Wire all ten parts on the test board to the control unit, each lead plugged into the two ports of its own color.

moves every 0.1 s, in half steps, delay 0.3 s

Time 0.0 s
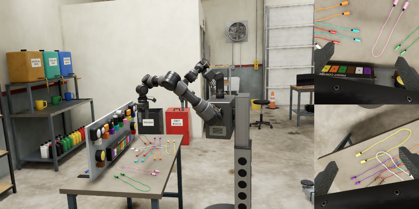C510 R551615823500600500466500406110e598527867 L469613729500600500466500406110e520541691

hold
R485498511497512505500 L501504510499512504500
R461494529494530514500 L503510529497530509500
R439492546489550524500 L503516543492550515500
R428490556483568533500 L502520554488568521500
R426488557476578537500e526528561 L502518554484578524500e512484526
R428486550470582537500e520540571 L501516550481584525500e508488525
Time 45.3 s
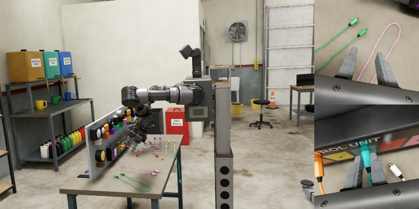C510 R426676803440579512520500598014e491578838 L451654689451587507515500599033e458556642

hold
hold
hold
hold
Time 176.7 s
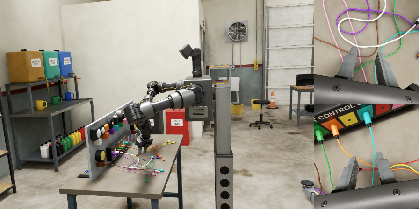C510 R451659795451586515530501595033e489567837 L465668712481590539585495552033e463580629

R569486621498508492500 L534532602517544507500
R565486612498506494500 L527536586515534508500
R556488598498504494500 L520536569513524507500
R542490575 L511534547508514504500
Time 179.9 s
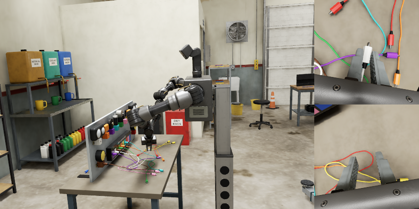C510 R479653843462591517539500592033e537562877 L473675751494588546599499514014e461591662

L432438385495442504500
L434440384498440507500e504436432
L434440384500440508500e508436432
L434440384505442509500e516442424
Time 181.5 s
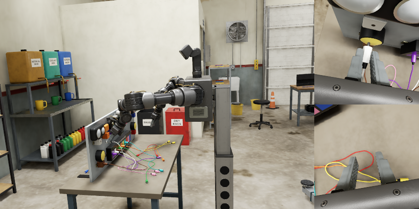C510 R479653843462591517539499592033e537562877 L411636684442581512520500598014e465560619

hold
hold
L494500502
L487500504
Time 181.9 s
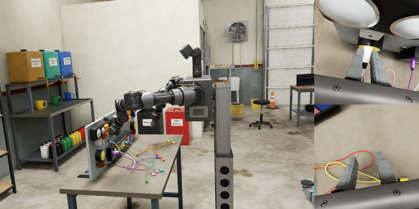C510 R479653843462591517540499592033e537562877 L407636685441580512520500598014e464560621

L482500504
L483500505503500501500
L482500504
L480498504501500502500
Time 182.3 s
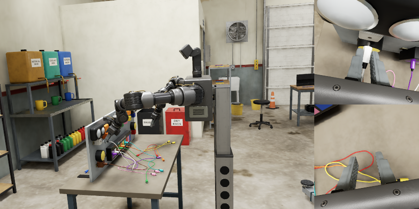C510 R479653843462591517539499592033e537562877 L406636686442580512520501598014e464560621

L468498506499500504500
L461500508500498506500
L463500508502498508500
L466500506
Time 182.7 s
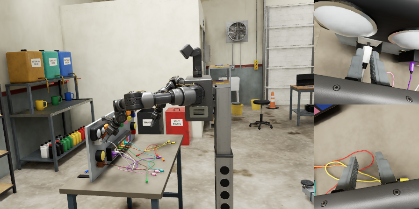C510 R479653843461591517539500592033e537562877 L404636686442580512521500598014e464561622

hold
L475500506502500506500
R492504502 L489502504501500502500
L504502499500500500500
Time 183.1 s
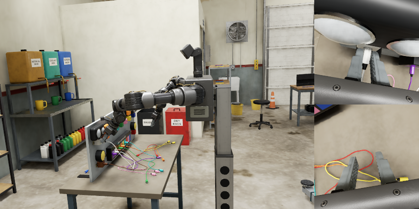C510 R480653843461591517539500592033e537562877 L402635687441580512520500598015e463561623

L506502500
L506502500
hold
hold
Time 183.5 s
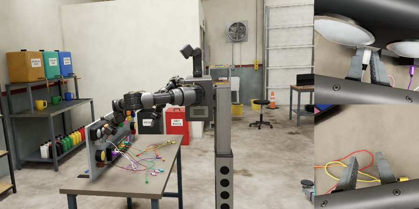C510 R479653843462591517540499592033e537562877 L402635687441580512520500598014e463561623

hold
L500500500500500500500
hold
hold
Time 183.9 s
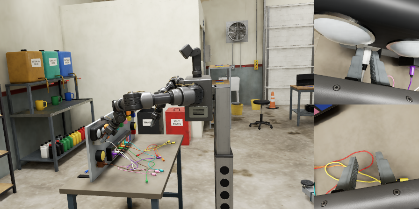C510 R479653843462591517540499592033e537562877 L402635687440579512520500598014e463561623

R499500498
hold
hold
hold
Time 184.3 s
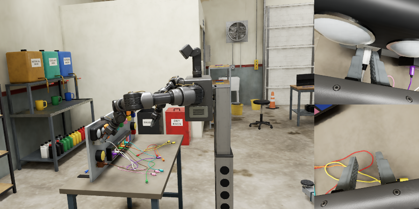C510 R479653843462591517540499592033e537562877 L402635687440579512520500598014e463561623

hold
L500500500500500500513
hold
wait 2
R503502501500504500500 L506494498
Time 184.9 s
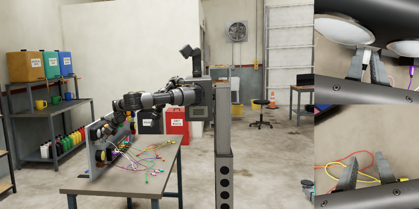C510 R479653843462591517540499592033e537562877 L402635687440579512520500598014e463561623

R513512500501514502500 L526474496499500498500
R523522499501526504500 L551454490
R531528499502538506500 L585446484
R532528501504546505500 L610452478501500497506
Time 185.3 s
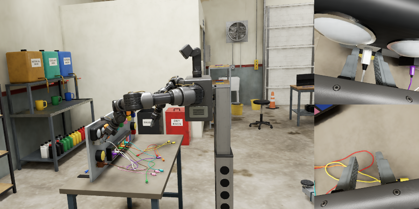C510 R479653843462591517540499592033e537562877 L402636687440579512520500598027e464561623

R530526501504548505500 L629472478501500496500e516448478
R528524502503548503500 L634494481500498494500e507426508
R526524502505548503500 L637512490497496490500e493414544
R526524502505550503500e406502435 L631526503496496489500e479428580
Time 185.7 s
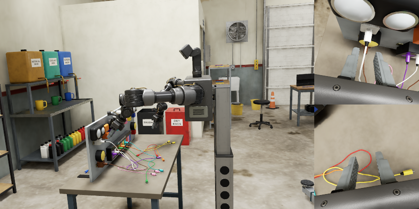C510 R484658843464589527560500580033e530565874 L417626684441580512520500598027e466555617

R528526504506556505500e397488419 L606560517496494489500e462482606
R531526505508562504500e404490415 L572592528496494489500e456530608
R535530504509572501500e412500413 L531608532498496488500e463568583
R540534502511580501500e432516423 L505602528498498492500e476578551
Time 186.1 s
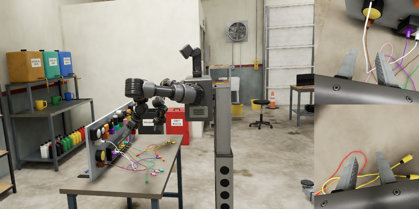C510 R490663843473588540583500556033e514567864 L443627682444582511518499598033e466540623

R546538500510588499500e454528441 L495582523498498494500
R552542500510590499500e480542469 L495558516
R552544505510584499500 L497528509
R549546508508572498500 L499508504
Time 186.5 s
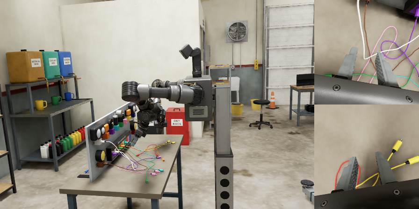C510 R496669844493585553599500513033e497567848 L452646688450586508515500599033e459551640

R536542514505550496500
R523536514501530497500
R512520511502514499500
hold
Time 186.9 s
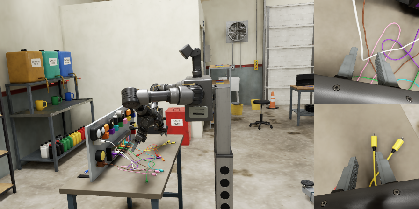C510 R506678845525581553590500457033e495575844 L451654690451587507515500599033e458558642

hold
R503502501500498500494
R508520512
R516538524
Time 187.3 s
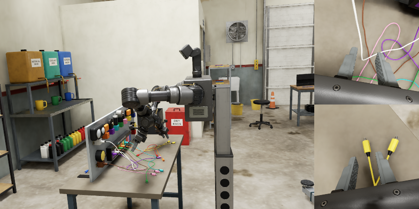C510 R509683847533580550583500445033e497579845 L451653690451587507515500599033e458558642

R518550532498498501500
R518548532
R516538524
R511524515
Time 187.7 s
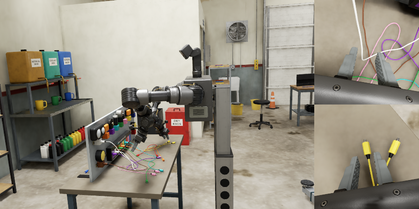C510 R510685848533580551584500445027e498582846 L451654690451587507515500599033e458558642

R504512507
R503504501500500500481
hold
R500500500
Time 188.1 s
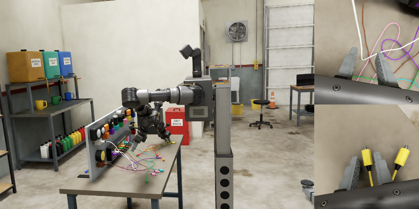C510 R514694854533580550584500446027e501587848 L451653690451587507515500599033e458558642

hold
R500494500
R498468501498496501500e495470506
R491438499494488500500e500442521
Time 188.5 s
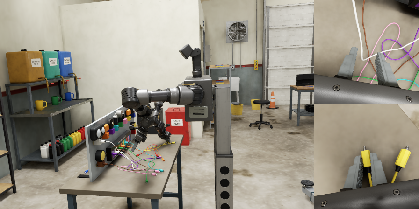C510 R514695854533580550584500446014e502587848 L451653690451587507515500599033e458558642

R471406494483468499500
R451392490475446500500
R429390487469428501500
R419400483470418503500
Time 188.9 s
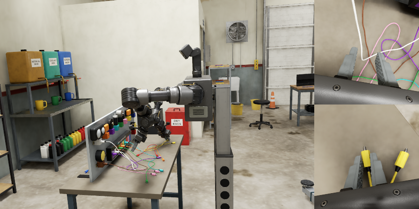C510 R514691854531581550585500447014e501582850 L451653690451587507515500599033e458558642

R415414485476414503500e565430553
R418422486482414508500e571450551
R422428487488418510500e571464547
R424428486493420513500e575482546
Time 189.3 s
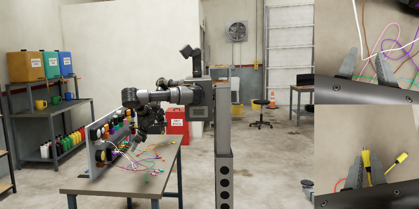C510 R501668852509590542599494491014e509561860 L451653690451587507515500599033e458558642

R426432486498422515500e571488538
R425432488503424516500e567490533
R421436489508426518500e557506528
R414438494512430519500e551510524 L500500500
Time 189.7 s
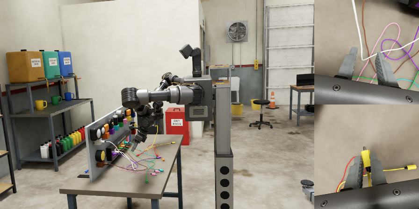C510 R485653849482593531588501547014e523553870 L451654690451587507515500599033e458558642

R408452500517436520500
R399462505517440520500
R394478510516452516500
R400490515512466513500
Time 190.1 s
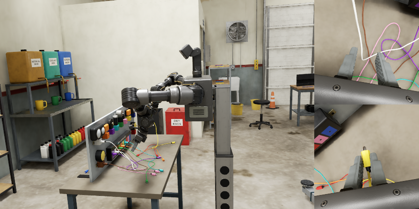C510 R470640847459589520554506584014e535553875 L451653690451587507515500599033e458558642

R418498513507480508500
R442502510
R470502503
hold
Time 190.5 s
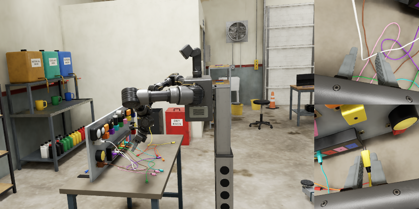C510 R452635848445582513525502597014e534555875 L451653690451587507515500599033e458558642

hold
hold
hold
hold
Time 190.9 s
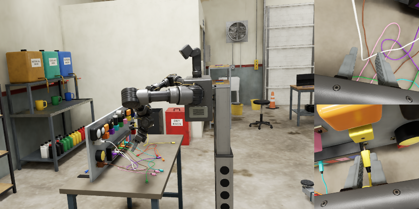C510 R441635850442581511520500598014e531556874 L451654690451587507515500599033e458558642

hold
hold
hold
hold
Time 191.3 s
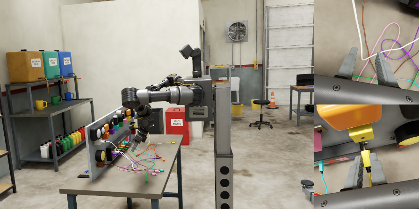C510 R442635850442581511520500598014e531556874 L451654690451587507515500599033e458558642

hold
hold
hold
hold
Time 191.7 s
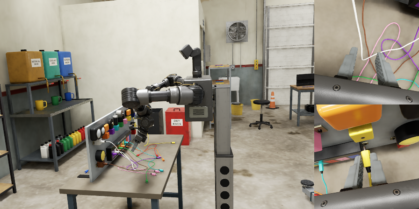C510 R442635850442581511520500598014e531556874 L451654690451587507515500599033e458558642

R490498503
R480498504
R474498504499500498500
R478500503e480492490
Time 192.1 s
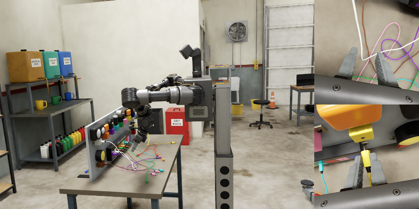C510 R442635850442581511520500598014e531556874 L451654690451587507515500599033e458558642

R482500504
R482498504501500502500
R474498504501500504500
R466498506502502506500
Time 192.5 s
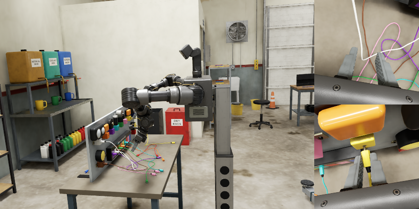C510 R438635851443581511520500598014e527555872 L451654690451587507515500599033e458558642

R466498506502502508500
R471498507
R471498507
R473498507
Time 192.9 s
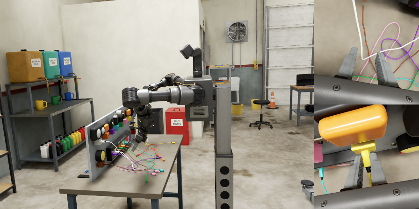C510 R436635851443581511520500598014e525555871 L451653690450587507515500599033e458558642

R489498504499500504500
R503498501499500503500
R504498499
hold
